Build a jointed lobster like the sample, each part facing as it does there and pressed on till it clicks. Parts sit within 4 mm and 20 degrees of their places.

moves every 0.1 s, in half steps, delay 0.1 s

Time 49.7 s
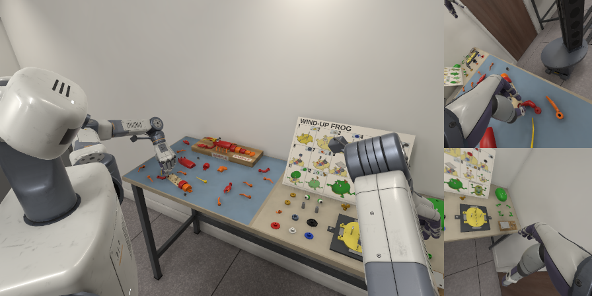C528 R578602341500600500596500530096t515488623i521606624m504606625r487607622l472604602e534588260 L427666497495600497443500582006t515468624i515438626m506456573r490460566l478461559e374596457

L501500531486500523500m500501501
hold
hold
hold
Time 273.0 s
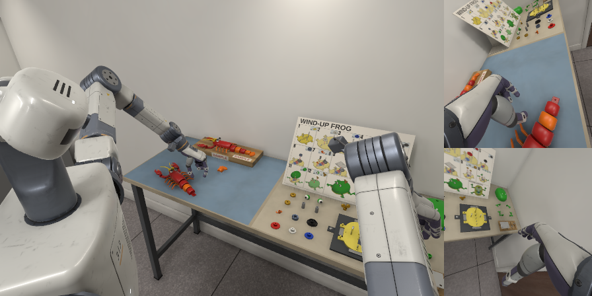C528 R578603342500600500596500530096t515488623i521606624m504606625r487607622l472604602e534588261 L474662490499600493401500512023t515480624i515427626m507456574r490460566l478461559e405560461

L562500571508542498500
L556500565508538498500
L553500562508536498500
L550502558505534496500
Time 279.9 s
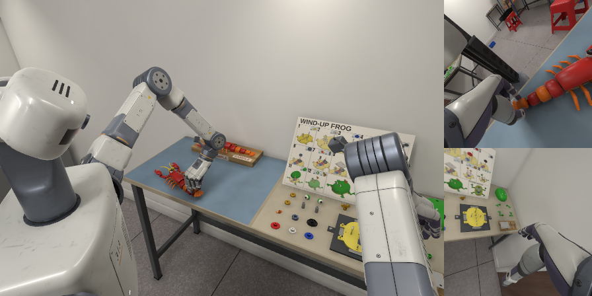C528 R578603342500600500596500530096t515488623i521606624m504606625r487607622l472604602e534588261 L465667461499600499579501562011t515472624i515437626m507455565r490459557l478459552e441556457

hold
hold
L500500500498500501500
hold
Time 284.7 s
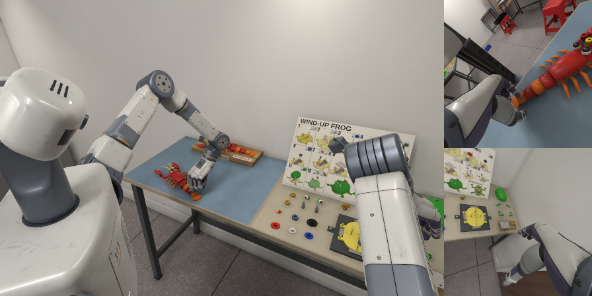C528 R578602341500600500596500530096t515488623i521606624m504606625r487607622l472604602e534588261 L469667466500600500579500561017t515476624i515431625m506456574r490460566l479461560e443559458

L501504502
L501492502
L501482502
L499472496t499506500i499494500
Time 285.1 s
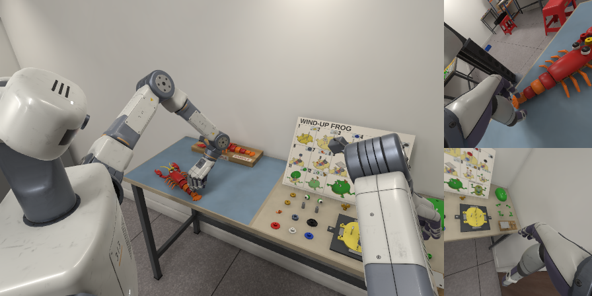C528 R578603342500600500596500530096t515488623i521606624m504606625r487607622l472604602e534588261 L469666466500600500579500561017t515476624i515430626m506456574r490460566l479461560e442558457

L495462476t500518500i500482500
L494456452t500529500i500472500e461470495
L491448417t501528499i501474499e455460488
L487444391t500520498i500482497e447460488
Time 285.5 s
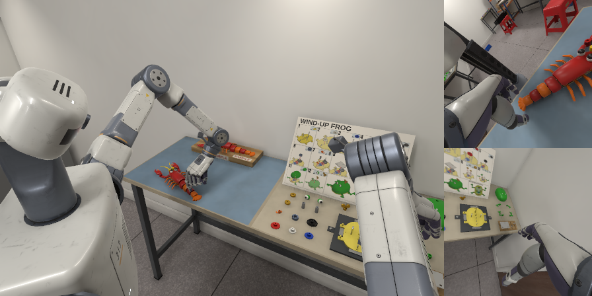C528 R578603342500600500596500530096t515488623i521606624m504606625r487607622l472604602e534588261 L468658458501600500579499561058t515502625i515403626m506456574r490460566l479461560e436552456

L485440375e451458483
L483442372i500496499e458464483
L484450380e462478490
L486456394e473484493
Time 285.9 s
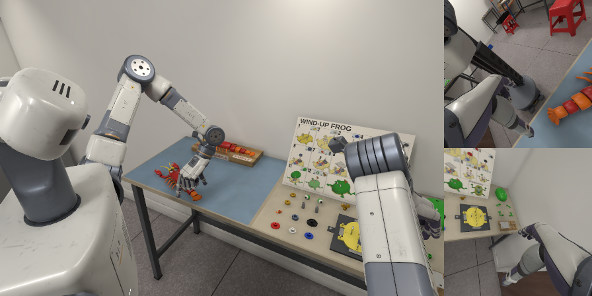C528 R578603341500600500596500530096t515488623i521606624m504606625r487607622l472604602e534588261 L465648437501600501579499561072t515512623i515394623m506456574r490460566l479461560e427545453

L491468417498498501500e485488492
L492474438
L496486464
hold
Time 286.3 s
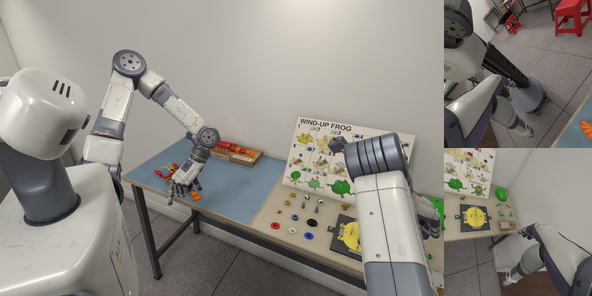C528 R578603342500600500596500530096t515488623i521606624m504606625r487607622l472604602e534588261 L463642423501600501579499562072t515512623i515394624m506456574r490460566l479461560e425542451

hold
hold
hold
hold
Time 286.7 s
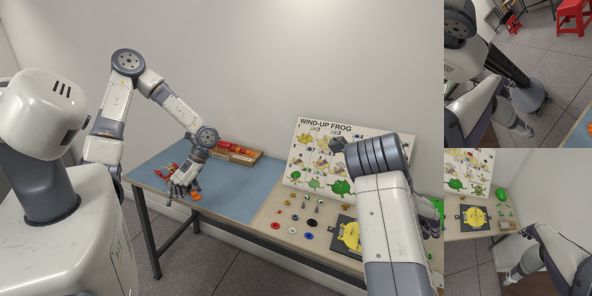C528 R578603342500600500596500530096t515488623i521606624m504606625r487607622l472604602e534588261 L462642422500600500579499562072t515512623i515394624m506456574r490460566l479461560e425542451

hold
hold
hold
hold
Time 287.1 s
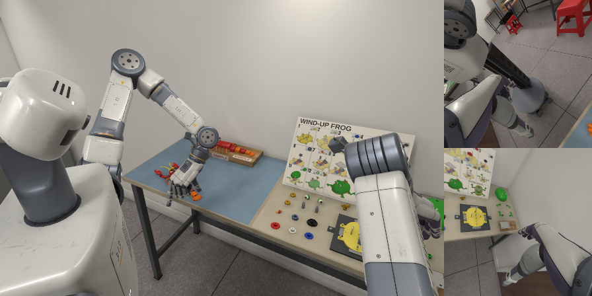C528 R578603342500600500596500530096t515488623i521606624m504606625r487607622l472604602e534588261 L462642422500600500579500562072t515512623i515394624m506456574r490460566l479461560e425542451

hold
hold
hold
hold
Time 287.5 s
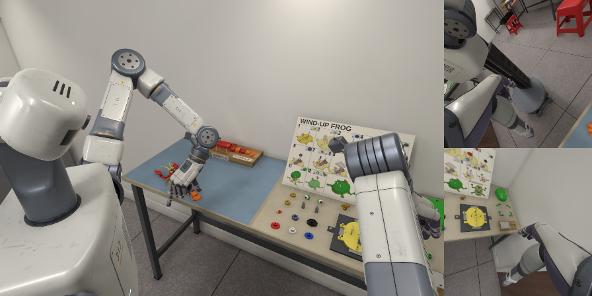C528 R578603342500600500596500530096t515488623i521606624m504606625r487607622l472604602e534588261 L462642422500600500579500562072t515512623i515394624m506456574r490460566l479461560e425542451

done
